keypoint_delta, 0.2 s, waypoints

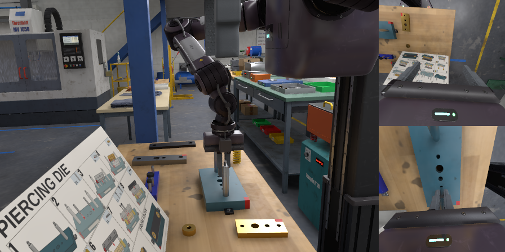R 85 350 793, 0 100 0, 100 0 5, 8. L 32 -5 328, 0 100 1, 2 1 -100, 110. Base. Camera 431, -1 25 97, 100 4 0

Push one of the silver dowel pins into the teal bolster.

R500505500508499500491499499 L500500500 B500500500
